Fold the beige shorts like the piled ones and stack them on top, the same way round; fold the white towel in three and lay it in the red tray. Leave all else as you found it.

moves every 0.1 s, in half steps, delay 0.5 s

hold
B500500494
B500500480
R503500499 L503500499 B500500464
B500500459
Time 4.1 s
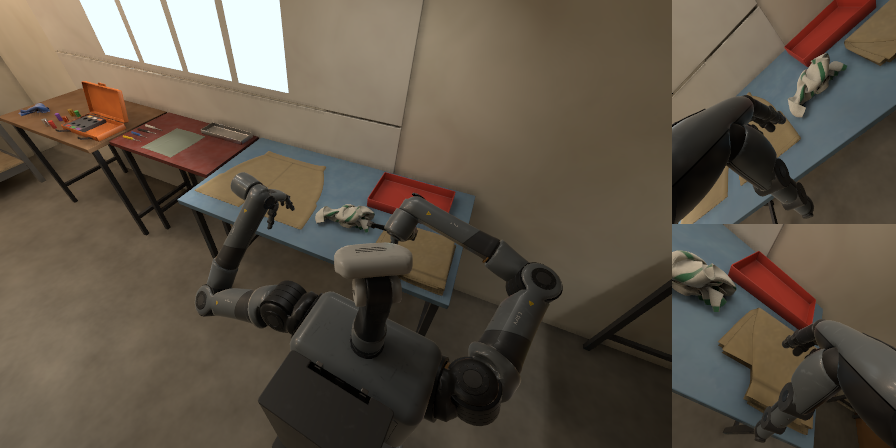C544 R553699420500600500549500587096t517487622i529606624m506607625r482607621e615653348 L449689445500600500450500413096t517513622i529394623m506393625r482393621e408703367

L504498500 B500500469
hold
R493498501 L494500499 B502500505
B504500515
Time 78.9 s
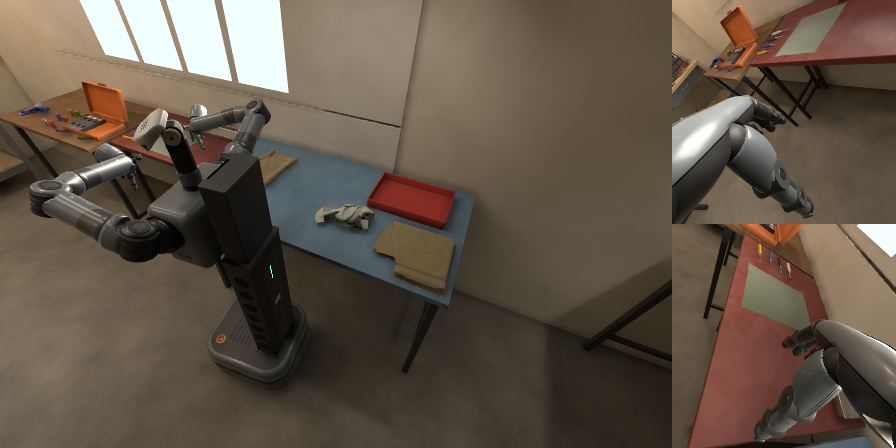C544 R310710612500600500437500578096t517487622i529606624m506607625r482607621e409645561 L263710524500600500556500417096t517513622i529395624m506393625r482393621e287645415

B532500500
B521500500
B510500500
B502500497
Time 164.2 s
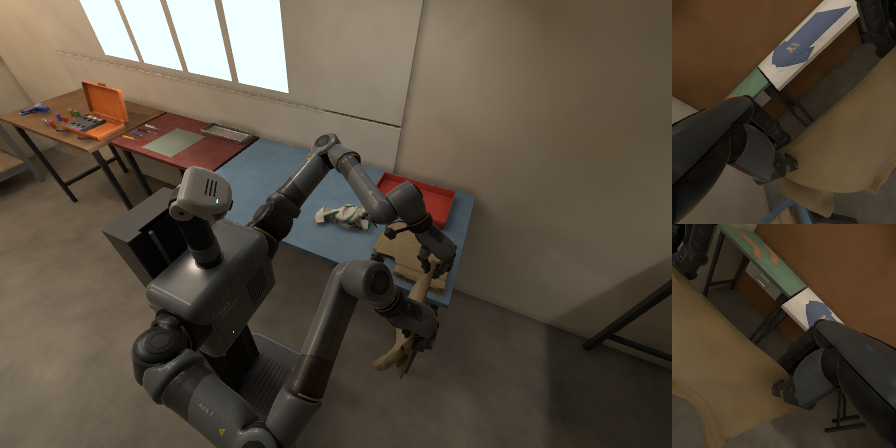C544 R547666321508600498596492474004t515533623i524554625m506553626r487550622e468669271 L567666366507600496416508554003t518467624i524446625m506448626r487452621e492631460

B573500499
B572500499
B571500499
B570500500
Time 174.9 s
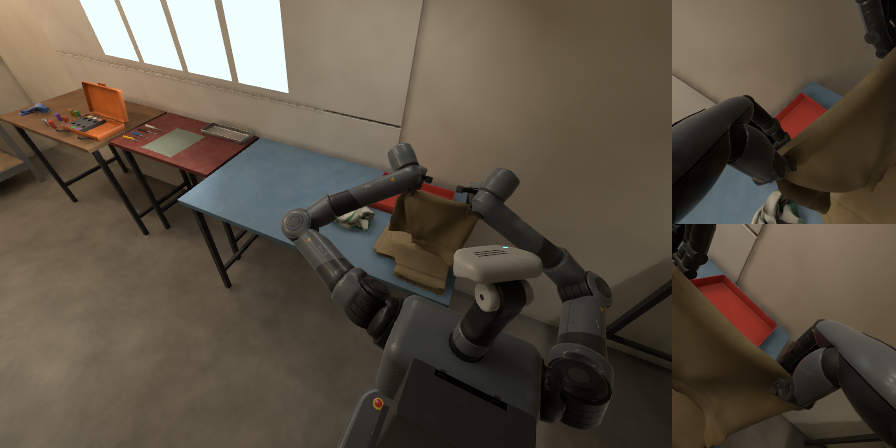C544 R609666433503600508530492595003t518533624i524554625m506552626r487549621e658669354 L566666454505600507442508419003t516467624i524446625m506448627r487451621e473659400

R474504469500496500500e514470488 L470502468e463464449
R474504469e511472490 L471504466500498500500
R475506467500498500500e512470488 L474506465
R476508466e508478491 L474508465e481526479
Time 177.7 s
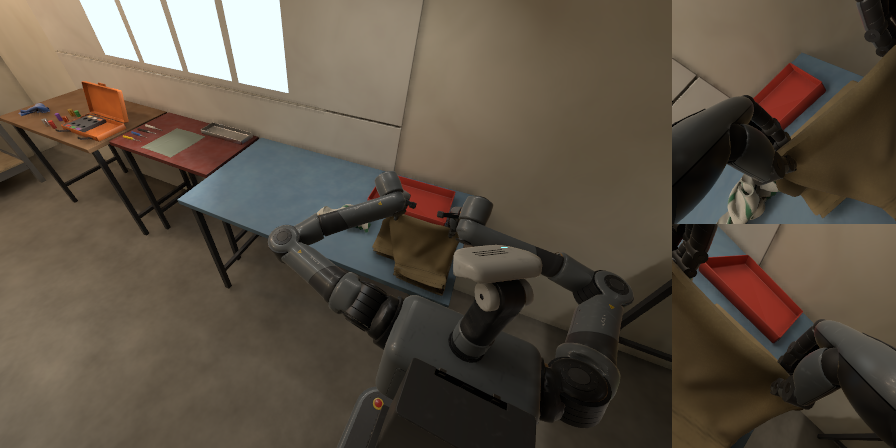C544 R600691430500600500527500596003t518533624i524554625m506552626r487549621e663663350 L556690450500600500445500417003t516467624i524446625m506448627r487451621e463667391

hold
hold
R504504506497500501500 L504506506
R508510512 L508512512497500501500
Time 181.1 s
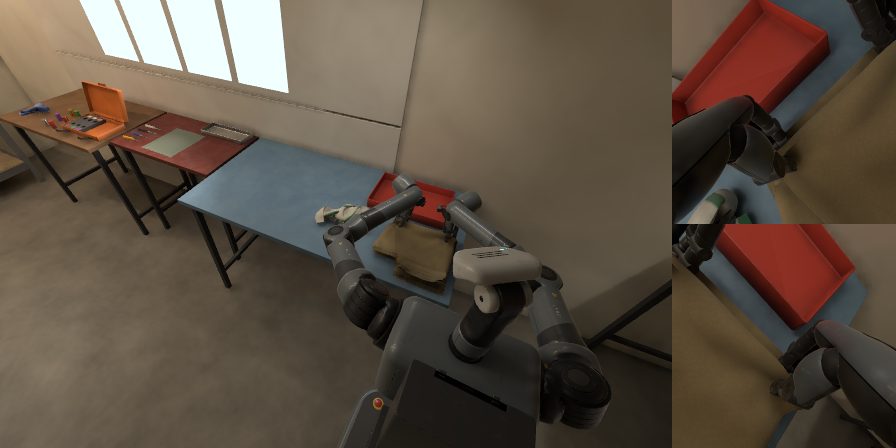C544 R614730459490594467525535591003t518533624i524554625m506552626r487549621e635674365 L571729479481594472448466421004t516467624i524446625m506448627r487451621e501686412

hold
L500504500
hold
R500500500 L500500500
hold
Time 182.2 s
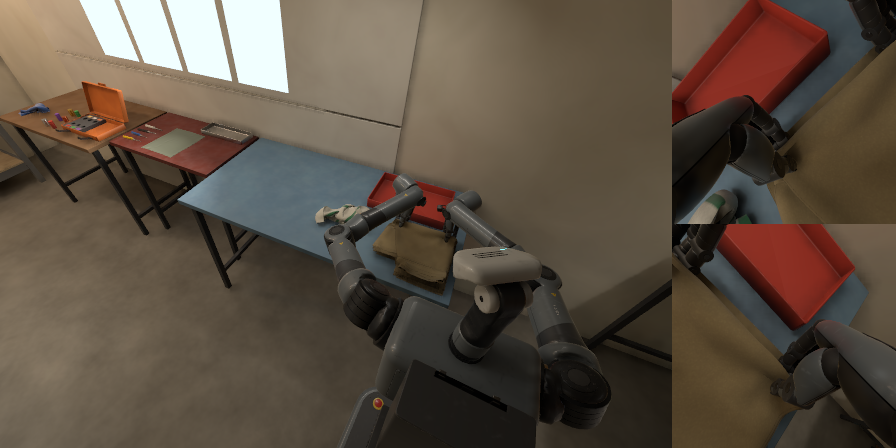C544 R614730459490594467525534591003t518533624i524554625m506552626r487549621e635674365 L571729480481594472448466421004t516467624i524446625m506448627r487451621e502686413

Rt499477500i503527500m500523499r498522499 Lt500524500i502474499m500474499r498477500
Rt499476500i502519499m500514499r499511498 Lt500524500m500483499r499489498
R500500500t500490499i501509499m500508499r499507498 Lt501516498i501491499r499493499
Rt500498500 Lt500504500i500498500
Rt500502500 Lt500497501
Ri500499500r500501500
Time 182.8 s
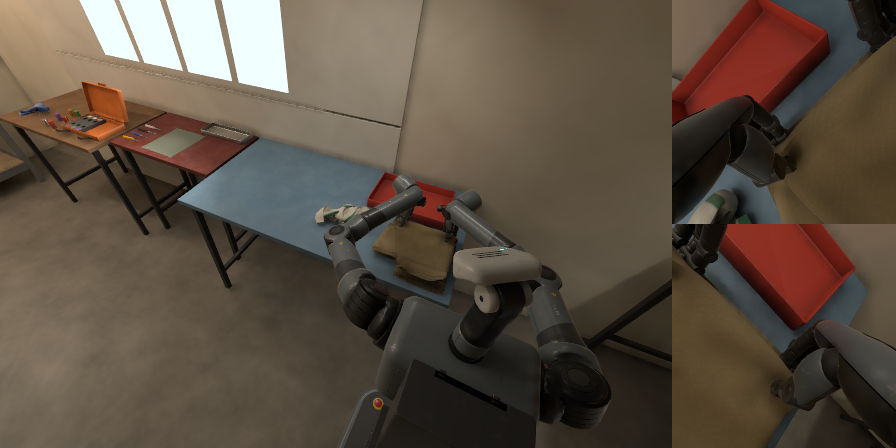C544 R614730459490594467525535591017t517531623i525564625m506564626r486566623e635674365 L571730480481594472448466421017t517469623i525436626m506436625r486434623e502686412

hold
Rt500501500 Lt500498500
L500500500
R501502503503500499500 L499502502501500498500
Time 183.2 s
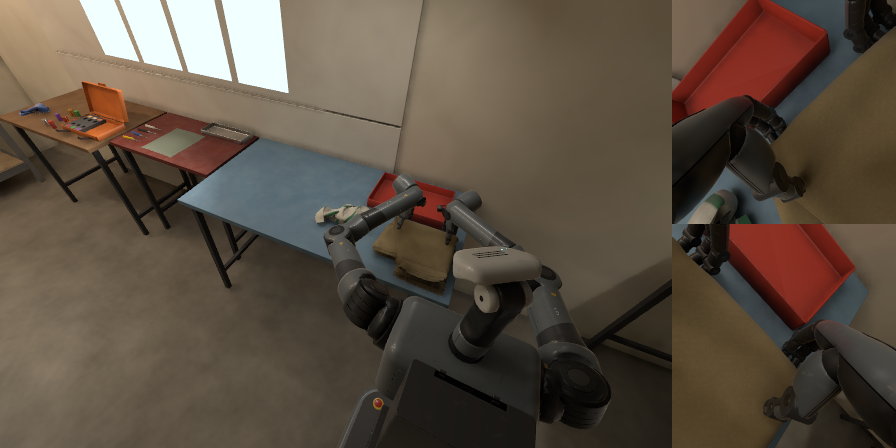C544 R614730459490594467525534591054t517510623i527581624m506580625r484580621e635674365 L571730480481594472448466421058t517493623i527419624m506419625r484420621e502686412

R502502505505500498500 L498502504503500497500
R503500508508500497500 L499500506507500494500
R504498511511500496500 L504496511509500493500
R507496514512500497500 L505496513511500494500
R507496514512500497500 L507496514511500494500
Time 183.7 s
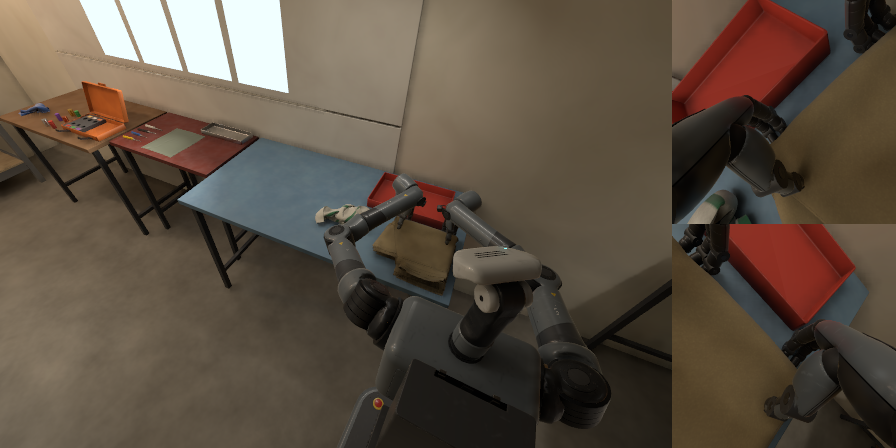C544 R614730459490594467525534591053t517512623i527581624m506582624r484581621e635674365 L571730480481594472448466421053t517488624i527419625m506419625r484419621e501686412

R507496514512500497500 L505498513510500491500
R507496514512500497500 L505498513510500491500
R507498514512500497500 L505496513512500492500
R508498512512500497500 L505496513511500494500
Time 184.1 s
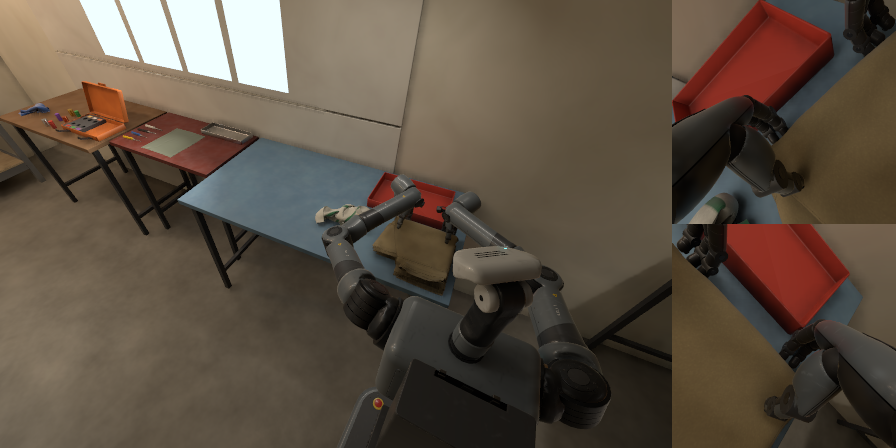C544 R615730462493596472526529592052t517512623i527580624m506582624r484581621e636675364 L571730481485596476447471420053t517488624i527419625m506419625r484419621e500687412

R507498509511500496500 L506500511509500495500t500499499
R503500508507500499500 L505500509506500496500
R500500504504500500500 Lt500499500
hold
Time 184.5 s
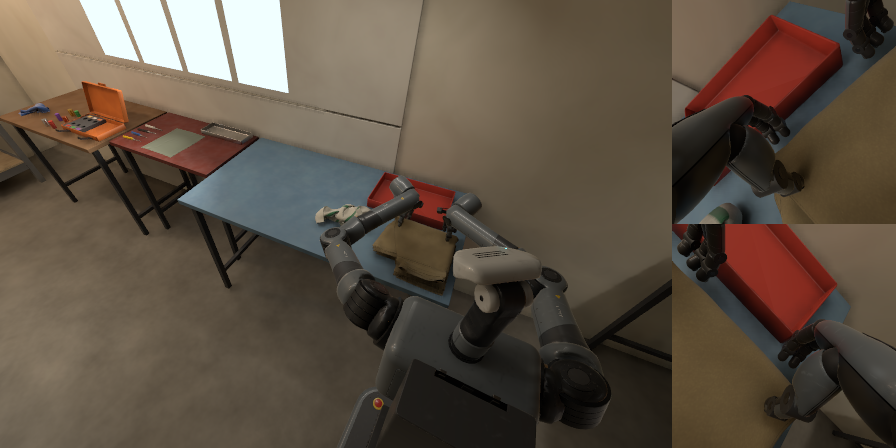C544 R617729465495598481526519595052t517512623i527580624m506582624r484581621e639675363 L573729485490598484446481418053t517488624i527419625m506419625r484419621e498688411

hold
hold
R501488498504500500500 L501488498503500497500t500501500
R500474496507500499500 L499474497509500495500
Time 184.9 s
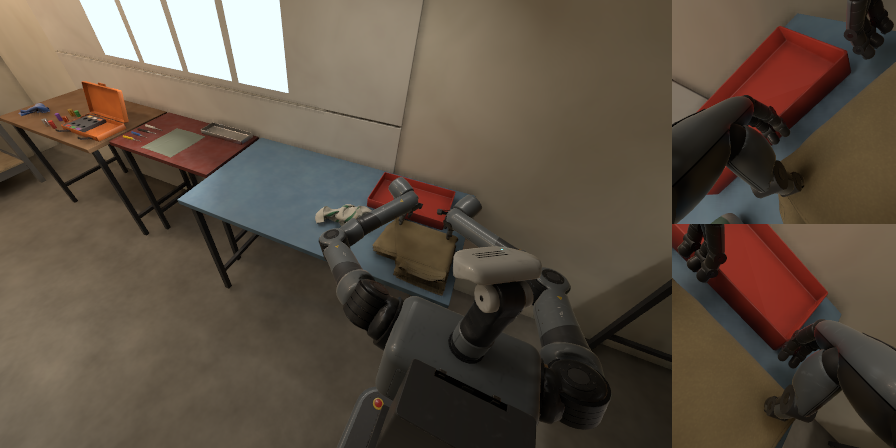C544 R618729468498599489526511596052t517512623i527580624m506582624r484581621e641676363 L574729487494599491445489417052t517487623i527419625m506419625r484419621e497689410

R498460490512500498500 L494460493511500494500
R496450485514500497500 L492450488512500492500
R493450480510500498500e535482485 L489448484509500493500
R491454476507500499500e529480489 L485452480506500496500
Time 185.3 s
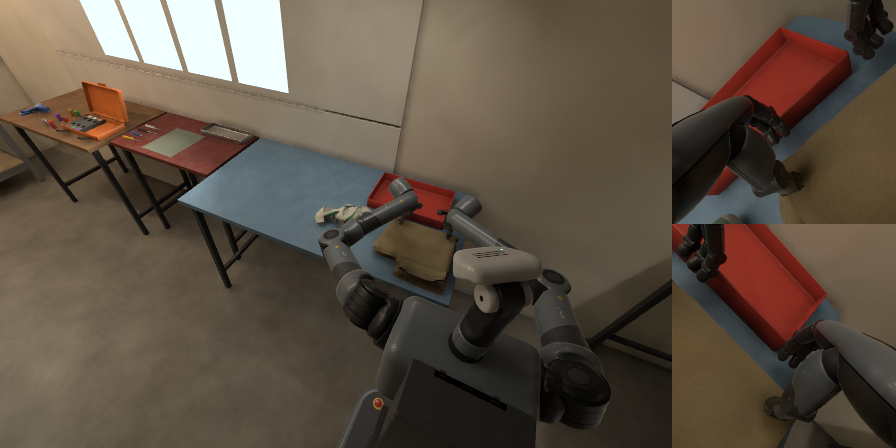C544 R618729468498599490526510596052t517512623i527580624m506582624r484581621e641676363 L574729487494599491445489417052t517487624i527419625m506419625r484419621e497689410

R487458470505500498500e527486488 L480458476503500497500
R485464465503500499500e525490487 L476464470503500497500
R484466462e523488488 L473466467
R482466462502500501500e523486486 L471466466501500498500
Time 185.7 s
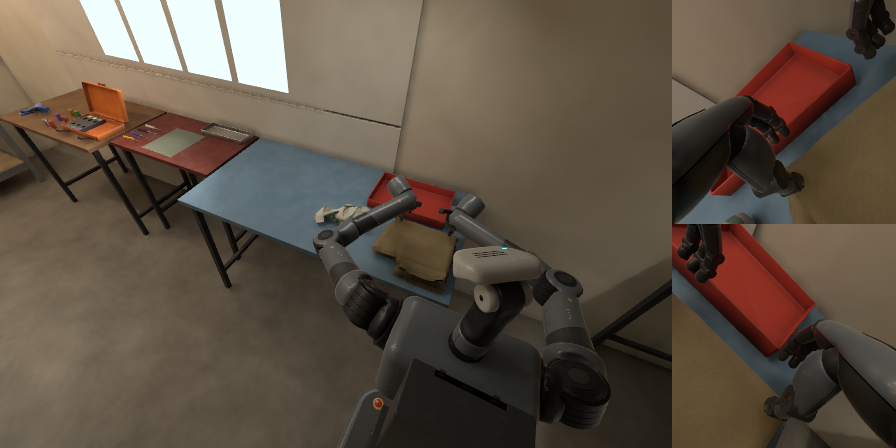C544 R617721466499600498527502596052t517512623i527580624m506582624r484581621e648675360 L573721486499600499445498417052t517488624i527419625m506419625r484419621e492688409

R482468462503500499500 L469466467501500498500e459472480
R482472462 L470470468e461468479
R485476470 L477474473501500498500e469478480
R490484478500500500500 L483484479
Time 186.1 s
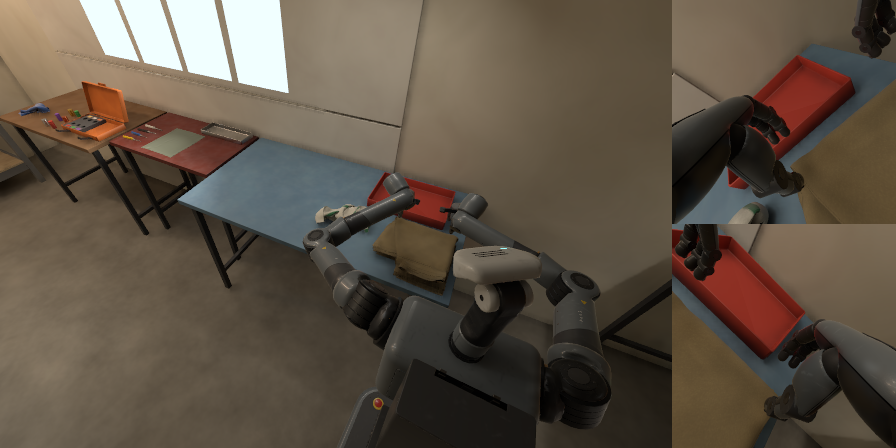C544 R615712460501600503527497596052t517512623i527580624m506582624r484581621e654672357 L569711481502600503445503417052t517488624i527419625m506419625r484419621e484685406

R496492489 L491492492
R499498497
hold
hold
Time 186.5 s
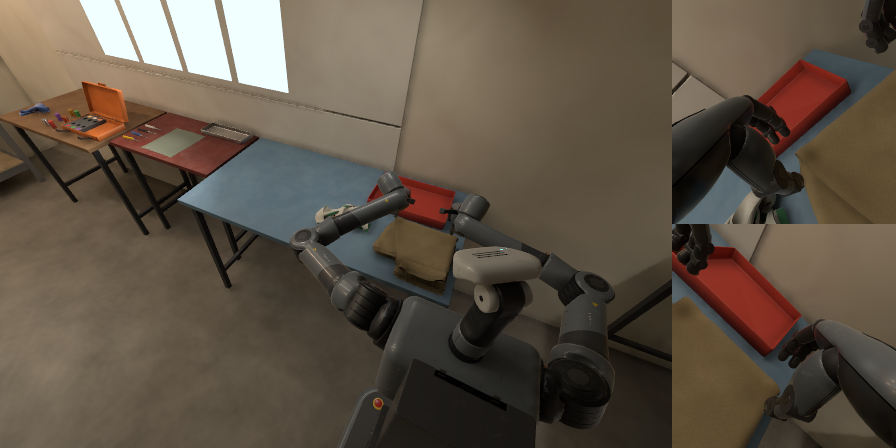C544 R611704452501600505527495596052t517512623i527580624m506582624r484581621e659668354 L562704474503600504445505417053t517488624i527419625m506419625r484419621e475679401

hold
L501500498502500501500 B500500503
B500500509
B500500517
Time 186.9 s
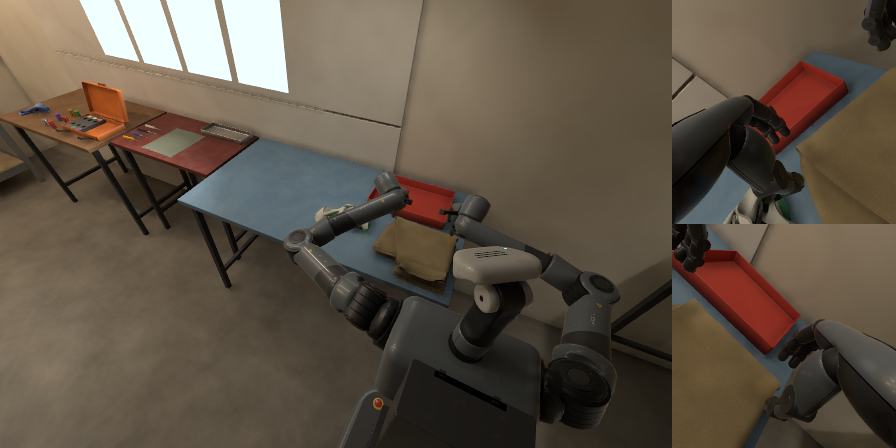C544 R609702449501600505527495596052t517512623i527580624m506582624r484581621e660668353 L560702471504600504445506417053t517488624i527419625m506419625r484419621e472678399

B500500525
L496500500 B500500531
B500500537
R498500499 L498498499 B500500542
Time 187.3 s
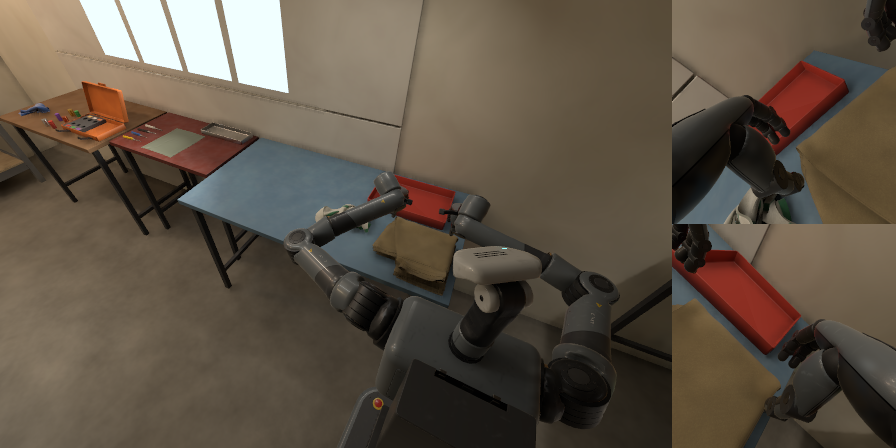C544 R609702449501600505526495596052t517512623i527580624m506582624r484581621e660668353 L560702471503600505445506416053t517488624i527419625m506419625r484419621e472678399

B500500548
L498500499 B500500553
R497498501 B500500558
B500500563
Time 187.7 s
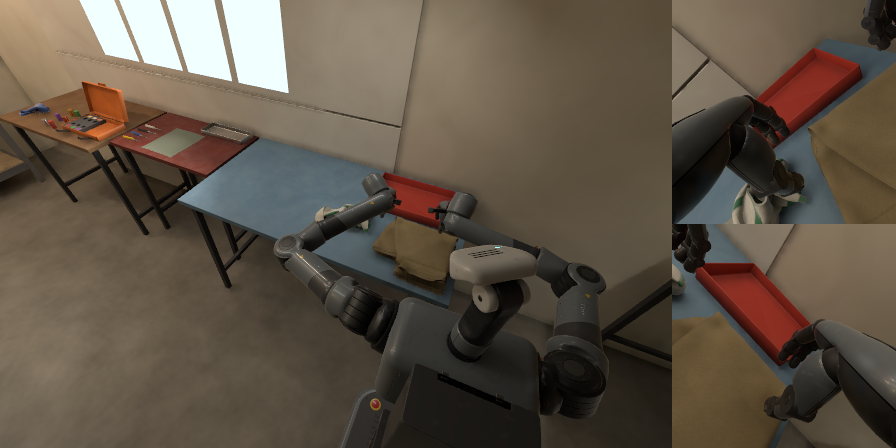C544 R597702453501600505519495598052t517512623i527580624m506582624r484581621e656668360 L546702471503600505452506412053t517488624i527419625m506419625r484419621e465678393

L498498499 B500500567
B500500571
B500500574
R499500497 B500500578
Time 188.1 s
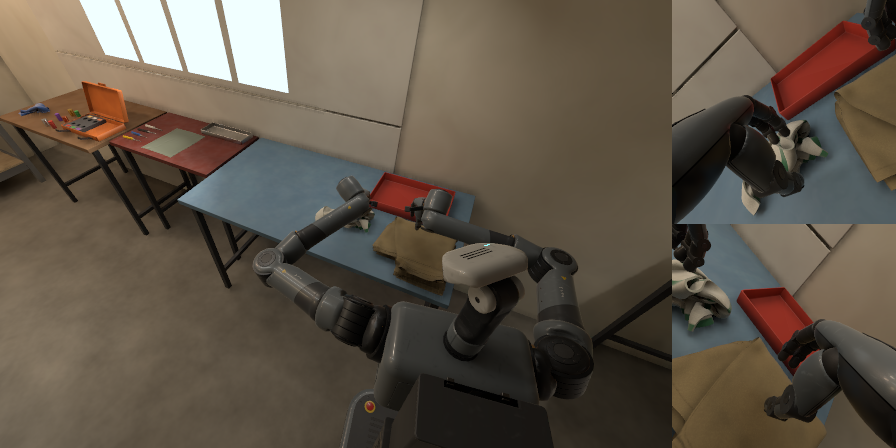C544 R573702457500600505504495600052t517512623i527580624m506582624r484581621e646668374 L520702467502600506466506406053t517488624i527419625m506419625r484419621e453678378

B500500580
B500500582
B500500583
L501500498 B500500585
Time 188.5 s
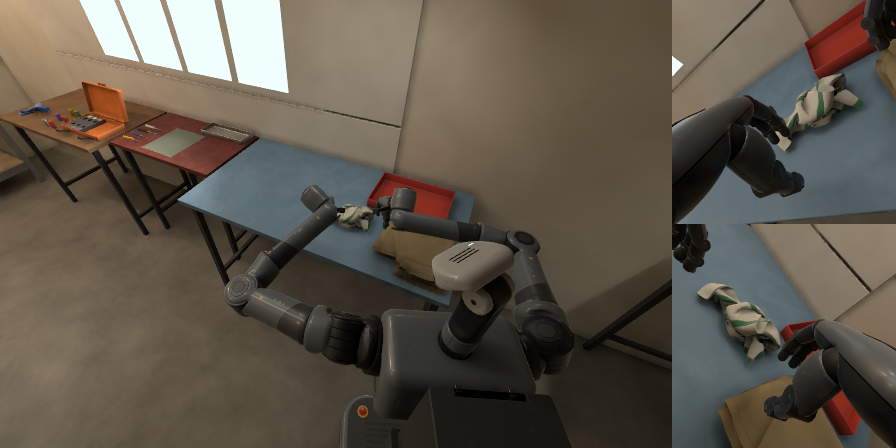C544 R540702457499600505483495598052t517512623i527580624m506582624r484581621e629667390 L486702456501600506486506401053t517488624i527419625m506419625r484419621e439678355

B500500585
B500500585
B500500583
B500500582
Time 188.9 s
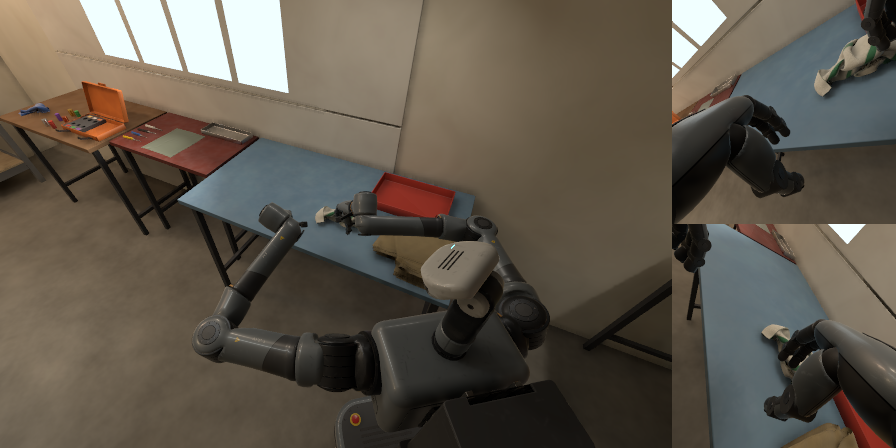C544 R502702447498600504459495591052t517512623i527580624m506582624r484581621e606668405 L450702433499600506511506401053t517488624i527419625m506419625r484419621e429678325

B500500580
B500500577
B500500575
B500500570
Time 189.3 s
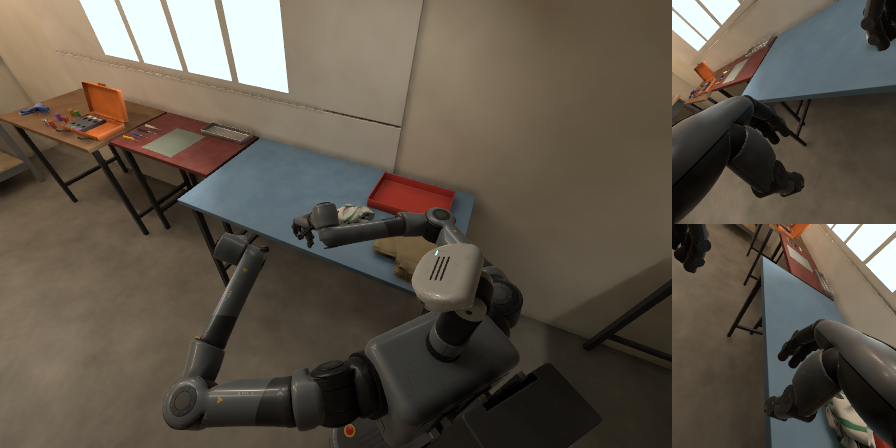C544 R466702428497600504437495578052t517512623i527580624m506582624r484581621e577668413 L419702401498600506536506407053t517488624i527419625m506419625r484419621e427678292

B500500566
B500500562
B500500558
R501500503 B500500552
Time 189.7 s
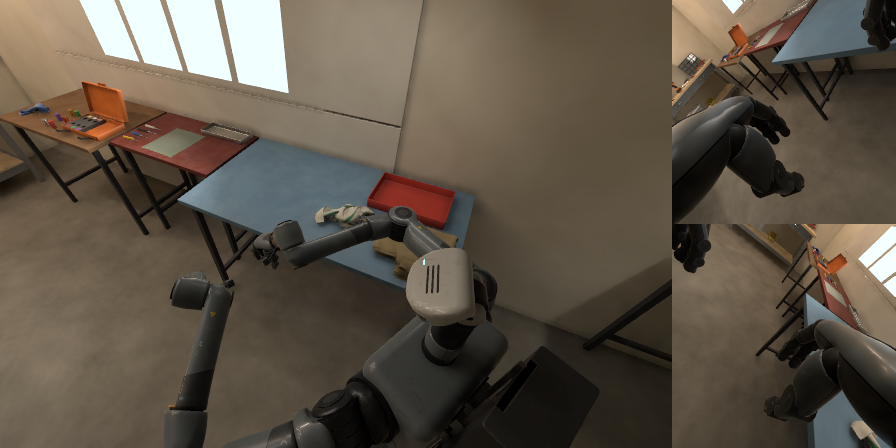C544 R438702403496600503421495561052t517512623i527580624m506582624r484581621e549668415 L399702365497600505557506418053t517488624i527419625m506419625r484419621e433678260

L499500502 B500500546
B500500540
L501498503 B500500535
B500500528
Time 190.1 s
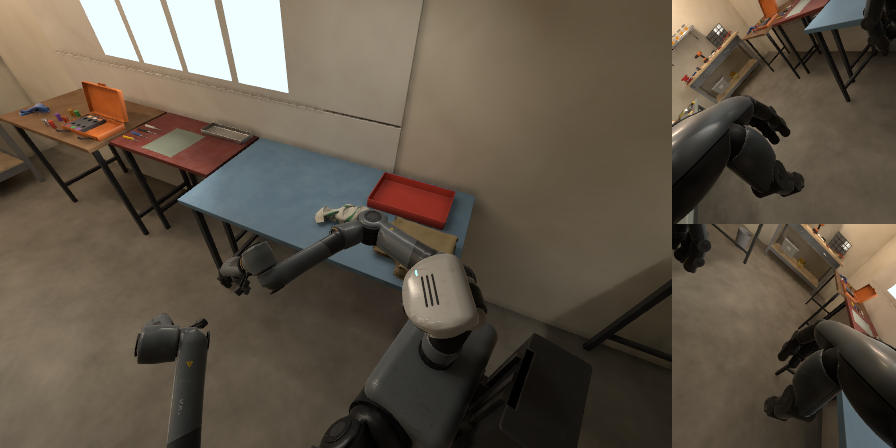C544 R420702377496600502410495544052t517512623i527580624m506582624r484581621e526668411 L389702332496600504572506431053t517488624i527419625m506419625r484419621e444678235

B500500522
R501498503 L501500503 B500500515
L500500504 B500500509
R501500503 B501500502
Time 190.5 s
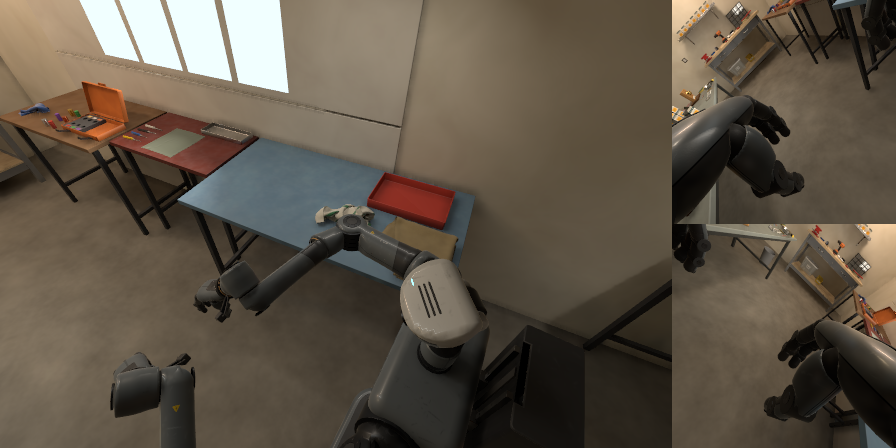C544 R411702357495600501405495531052t517512623i527580624m506582624r484581621e510668405 L386702309495600503581506442053t517488624i527419625m506419625r484419621e454678219

B505500500
B511500499
B518500499
B525500499
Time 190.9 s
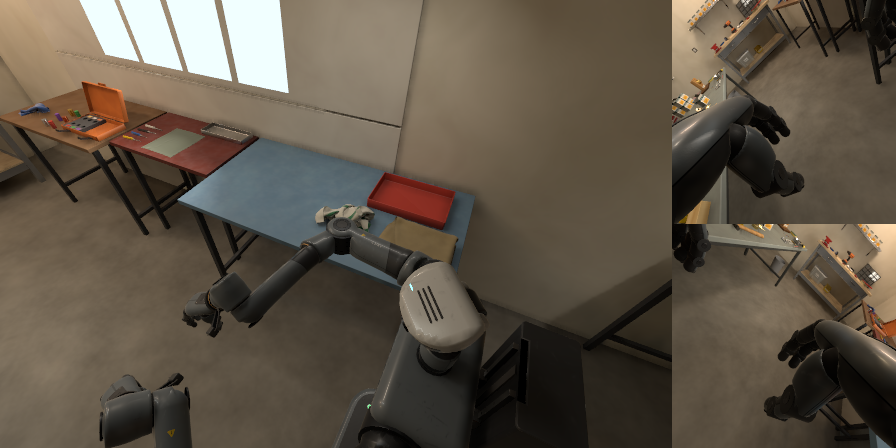C544 R408702348495600501403495525052t517512623i527580624m506582624r484581621e503668401 L386702299495600503584506447053t517488624i527419625m506419625r484419621e460678212

B531500500
B537500500
B543500500
B548500500
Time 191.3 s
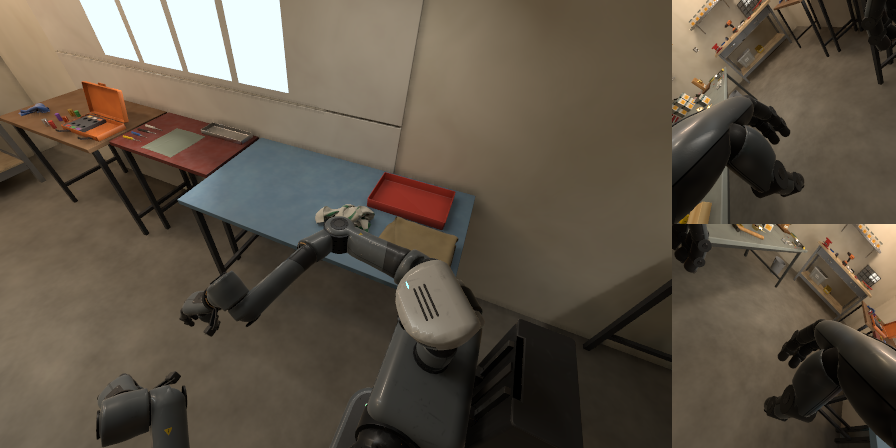C544 R405702349495600501403495525052t517512623i527580624m506582624r484581621e500668402 L384702300495600503585506447053t517488624i527419625m506419625r484419621e458678213

B553500500
B557500500
B560500499
B564500499
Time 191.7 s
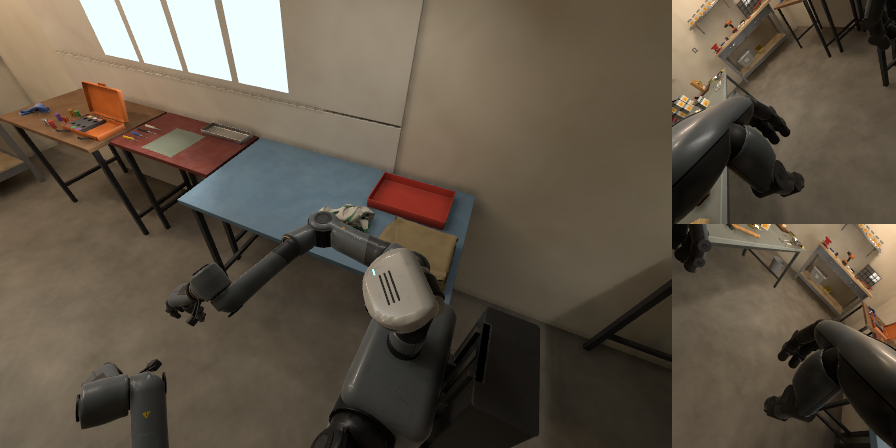C544 R392702356495600501403495525052t517512623i527580624m506582624r484581621e488668408 L370702306495600503584506447053t517488624i527419625m506419625r484419621e446678219

B567500500
B568500500
B570500500
B571500500
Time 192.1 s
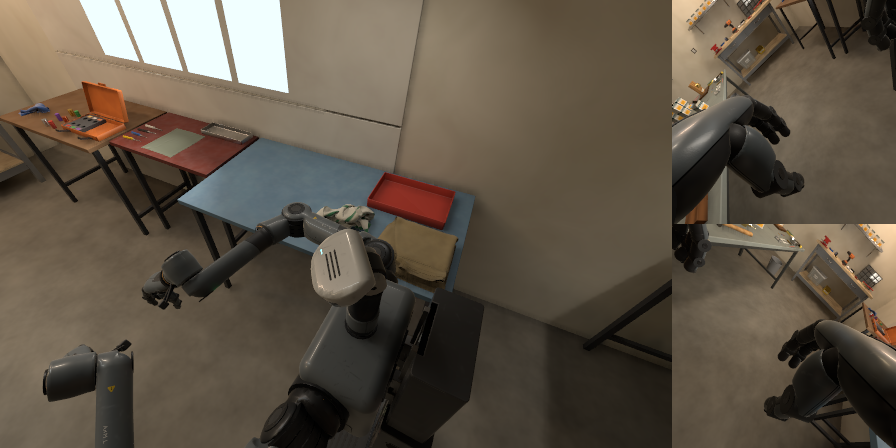C544 R370702367495600501403495525052t517512623i527580624m506582624r484581621e468668418 L348702317495600503584506447053t517488624i527419625m506419625r484419621e426678229

B570500500
B570500500
B568500500
B566500500
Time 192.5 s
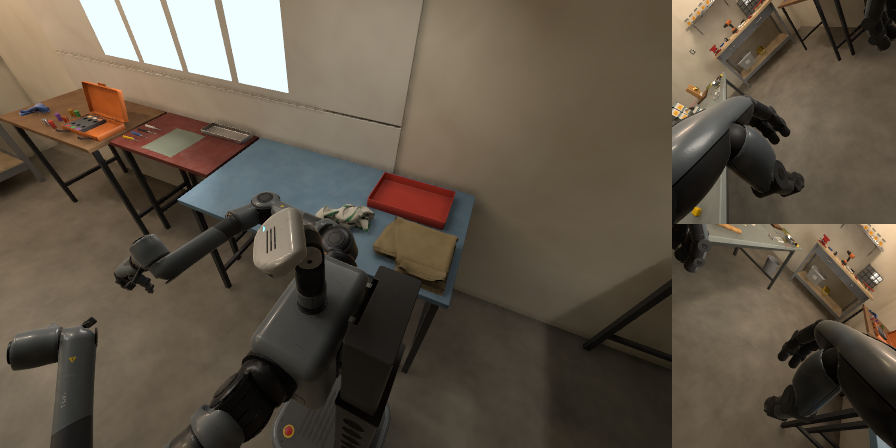C544 R343702380495600501403495525052t517512623i527580624m506582624r484581621e442668431 L322702330495600503584506447053t517488624i527419625m506419625r484419621e399678242

B563500500
B561500499
B557500499
B553500500
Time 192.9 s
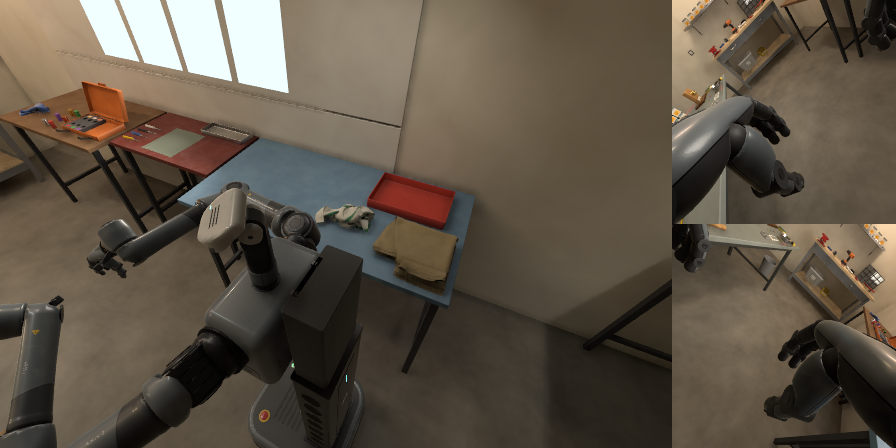C544 R315702394495600501403495525052t517512623i527580624m506582624r484581621e414668445 L294702344495600503584506447053t517488624i527419625m506419625r484419621e371678255

B548500500
B542500500
B537500500
B531500500
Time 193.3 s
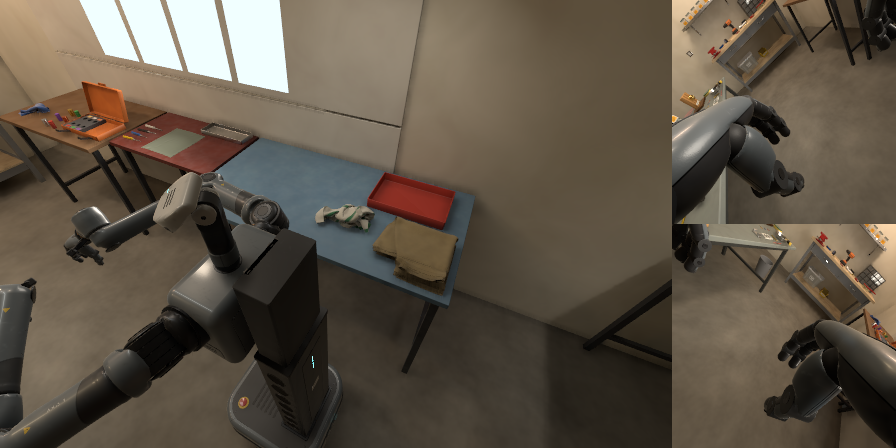C544 R290702406495600501403495525052t517512623i527580624m506582624r484581621e388668457 L269702357495600503584506447053t517488624i527419625m506419625r484419621e346678268

B524500500
B518500500
B511500500
B505500500
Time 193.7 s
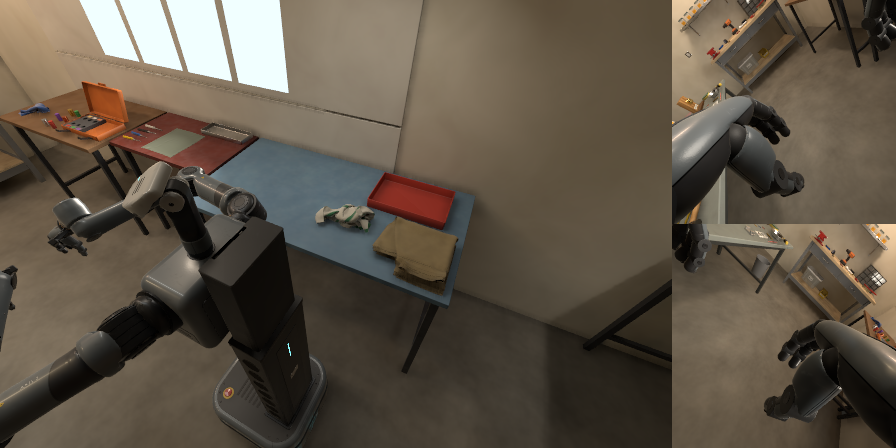C544 R272702415495600501403495525052t517512623i527580624m506582624r484581621e369668467 L250702366495600503584506447053t517488624i527419625m506419625r484419621e326678278

B501500497
B500500491
B499500483
B500500475
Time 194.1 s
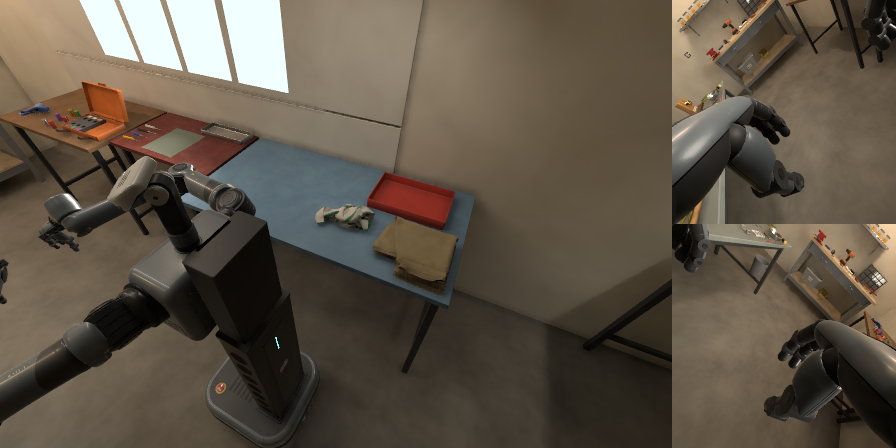C544 R263702420495600501403495525052t517512623i527580624m506582624r484581621e359668472 L241702370495600503584506447053t517488624i527419625m506419625r484419621e316678283

R502500505 L500500504 B500500469
B500500463
B500500457
L502498501 B500500451
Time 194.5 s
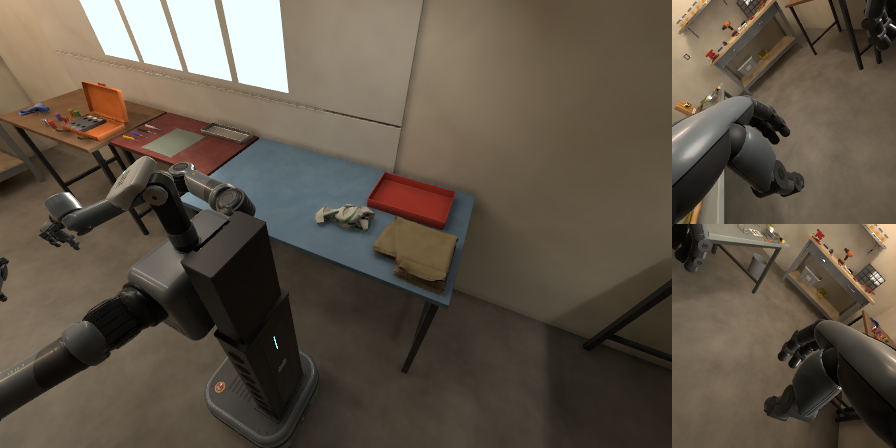C544 R264702422495600501404495527052t517512623i527580624m506582624r484581621e359668473 L241702373495600503583506445053t517488624i527419625m506419625r484419621e314678284

B500500446
B500500441
B500500436
R502500501 L502500501500502500500 B500500432
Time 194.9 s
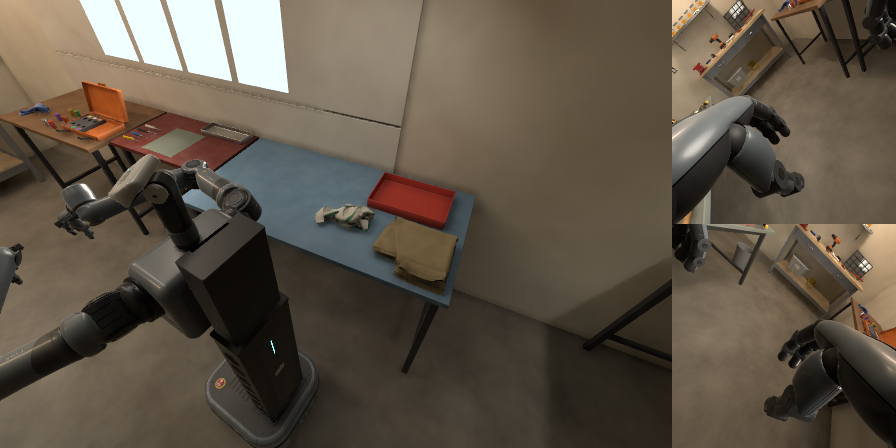C544 R270702437495600502407495536052t517512623i527580624m506582624r484581621e368668477 L242702390495600504578506437053t517488624i527419625m506419625r484419621e307678293

B500500427
B500500424
R502498501 L502498501 B500500421
B500500419
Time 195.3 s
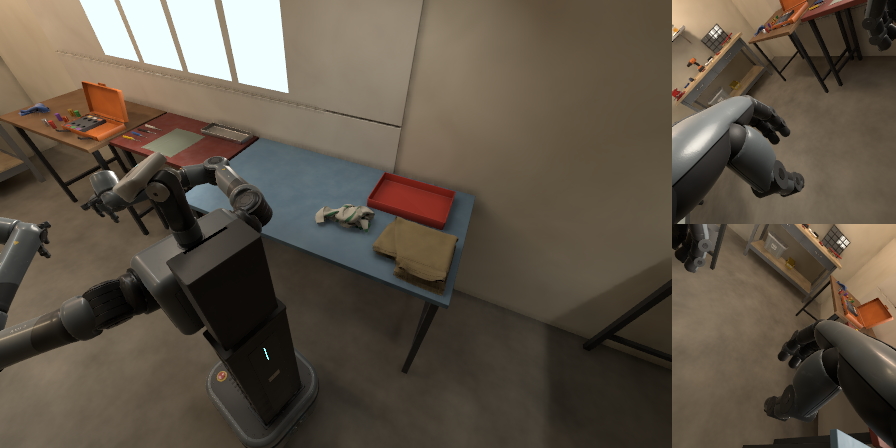C544 R283702461496600502414495551052t517512623i527580624m506582624r484581621e386668483 L248702419496600504566506425053t517488624i527419625m506419625r484419621e296678312

B500500418
L502500501 B500500416
B500500416
B500500416
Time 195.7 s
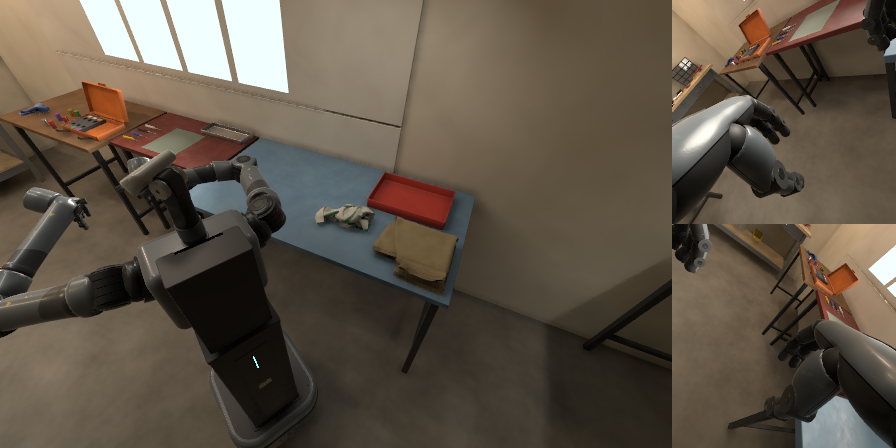C544 R306702487496600503428495569052t517512623i527580624m506582624r484581621e412668486 L263702455497600505546506412053t517488624i527419625m506419625r484419621e286678339

B500500417
B500500418
B500500420
B500500423
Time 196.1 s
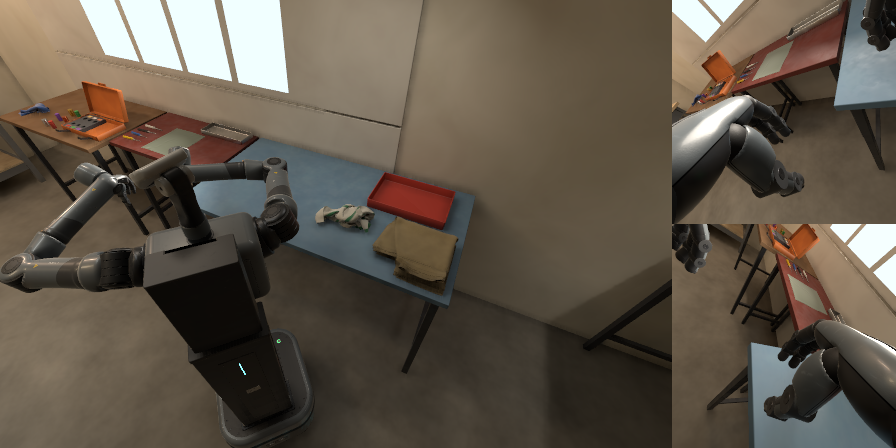C544 R339702510497600504448495585052t517512623i527580624m506582624r484581621e440668483 L289702490499600506523506403053t517488624i527419625m506419625r484419621e282678372

B500500427
B500500431
B500500434
L498498499 B500500439
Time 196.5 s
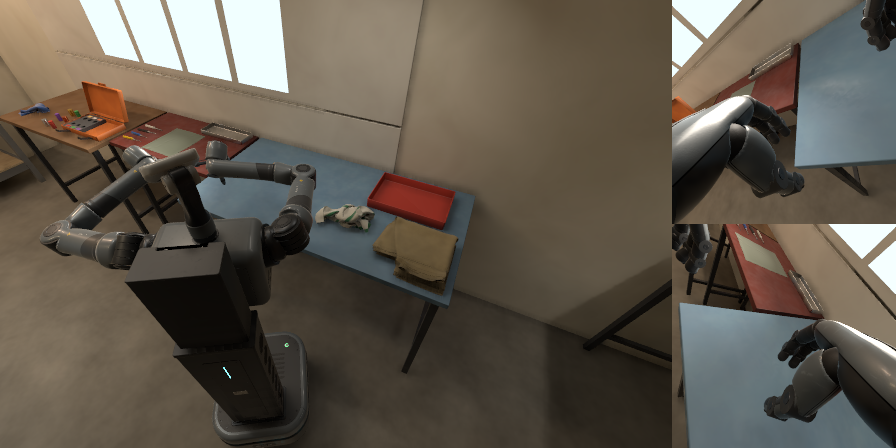C544 R377702524498600505471495595052t517512623i527580624m506582624r484581621e468668472 L323702517500600506498506400053t517488624i527419625m506419625r484419621e286678405

B500500444
R498500499 L498500499 B500500449
B500500455
L498500499 B500500461
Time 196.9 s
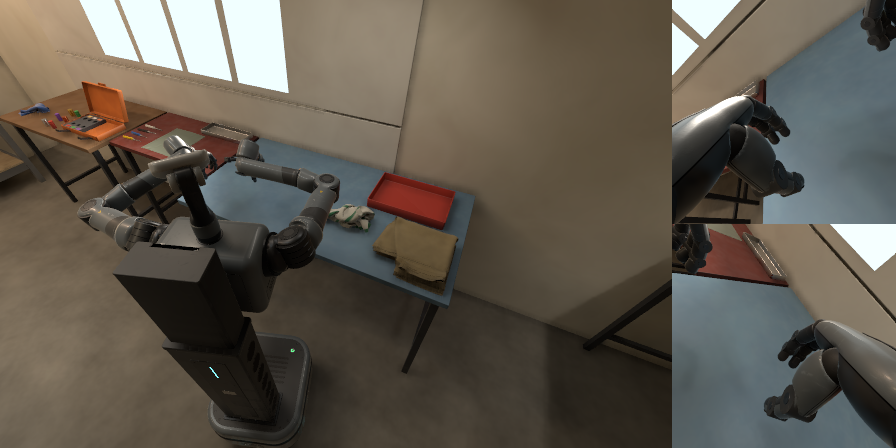C544 R411702528499600505492495600052t517512623i527580624m506582624r484581621e489668457 L358702533501600506476506403053t517488624i527419625m506419625r484419621e297678432

B500500468
L498500499 B500500475
R497500501 L496500498 B500500482
R496500500 L496498498500498500500 B500500489
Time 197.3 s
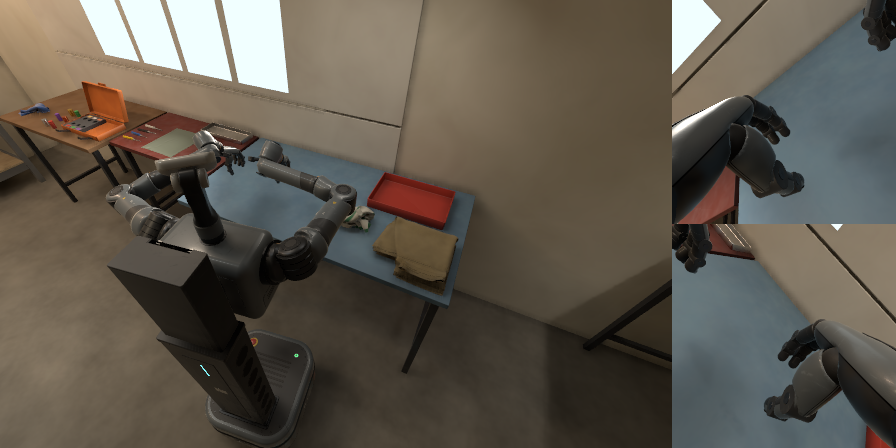C544 R438702526500600505509495599052t517512623i527580624m506582624r484581621e503668443 L385702540502600505460506409053t517488624i527419625m506419625r484419621e310678452

hold
hold
hold
R515498491500498500500t500495500i501506500m500505500r500505500 L511500494499506502500t500499500r500504500 B500500500
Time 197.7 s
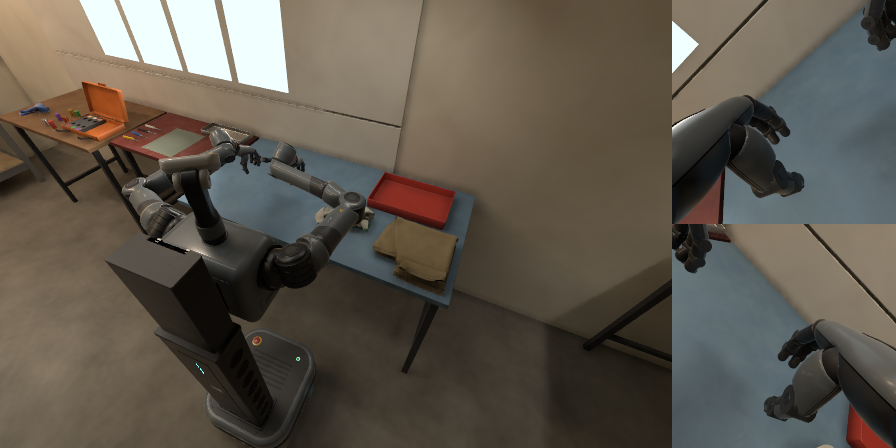C544 R452702524501600505518495598052t517512623i527580624m506582624r484581621e510668433 L401702542503600505452506413053t517488624i527419625m506419625r484419621e318678462

R529496482500496500500t500490500i501511500m500510500r499510500 L523500486498514504500t500492500i500504500m500502500
R549494473502494501500 L537500479496522505500t500498500i500502500r500502500
R558492466502492501500 L549502473495528507500t500494500i500503500r500501500
R562492462502492501500 L551502472495530507500t501486498i499509499m500505499
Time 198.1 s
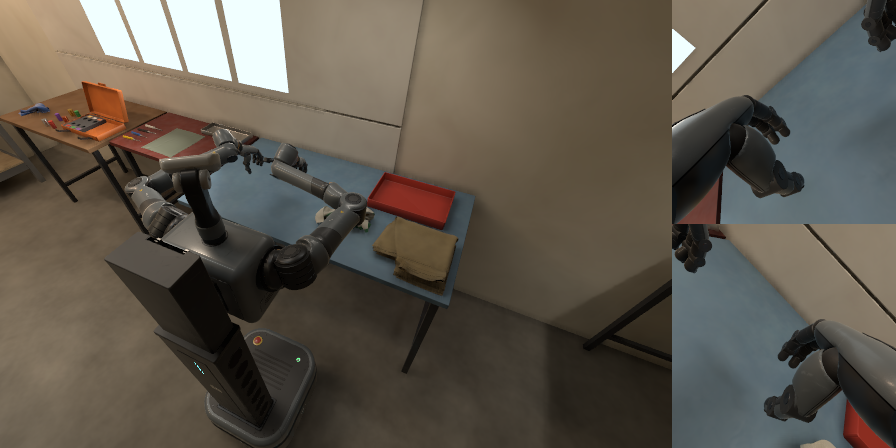C544 R453702523501600505520495598052t517512623i527580624m506582624r484581621e511668431 L403702542503600505451506413053t517488624i527419625m506419625r484419621e320678464

R562492463502492501500 L551504472495530507500t500499500i500501500m500501500
R560494463501492498500e548494444 L551504472495532507500t500504500m500501500
R558494462501492498500e544490443 L551506472495532507500
R558494462500492500500e541492439 L549506471495530507500
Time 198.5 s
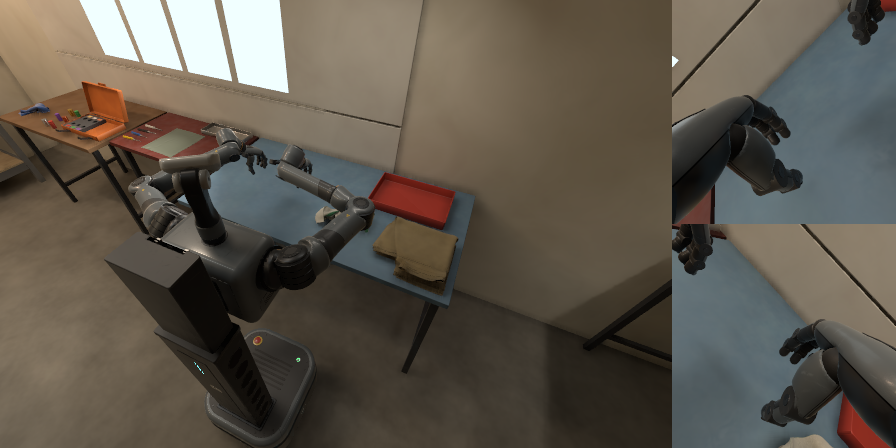C544 R461701519501600506516494598070t517504623i528590624m506591625r484590621e517668427 L409702539500600503441502420047t517484624i526421625m506420625r485422621e322679466

R558494462500492500500 L550506469496530505500
R558494462500492500500 L550506469496530505500
R555492463502492501500 L550508469495530507500
R555496463502492501500 L552508470495530507500
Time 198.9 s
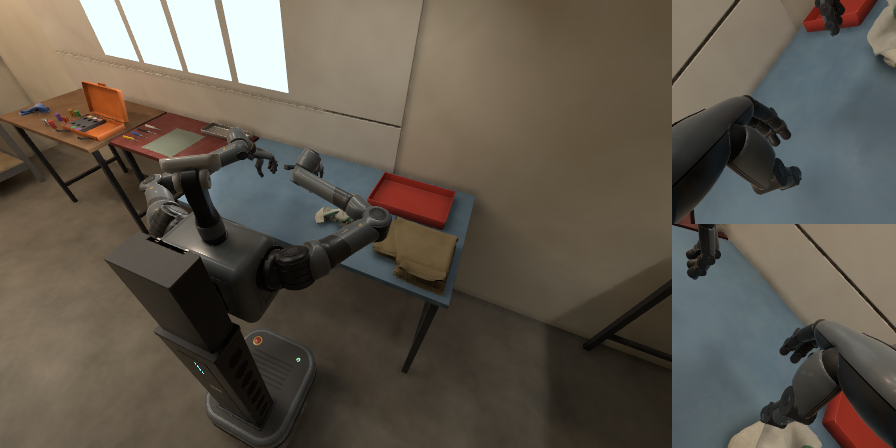C544 R474700510501600508510492599072t517503623i528591624m506591624r483591621e529669415 L420703532495600500423496436042t517481623i526423624m506422624r485422621e329680471

R555496463500492500500 L552508470495530507500
R553496462500492500500 L552510470495530507500
R551496463502492501500 L550510469495530507500
R551498463502490501500e512476431 L551510468497530507500
